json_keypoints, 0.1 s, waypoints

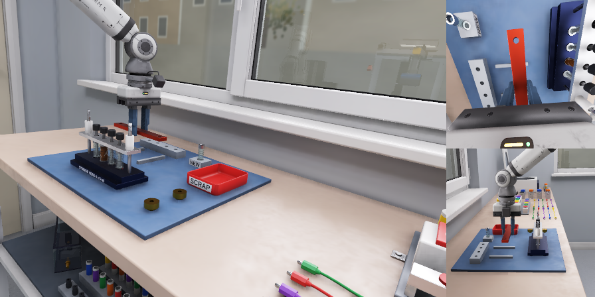R 574 -183 97, 0 0 -100, -100 1 0, 25. Base. Camera 68 -847 284, 78 57 -26, 61 -79 10
{"arm": {"points": [573.3, -182.7, 217.0, 596.4, -183.4, 97.1, 551.0, -182.8, 96.9]}, "base": [0.0, 0.0, 0.000]}

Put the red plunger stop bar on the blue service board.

{"arm": {"points": [624.1, -163.2, 156.0, 635.2, -164.4, 36.1, 615.2, -164.2, 36.0]}, "base": [0.2, 0.0, 0.000]}
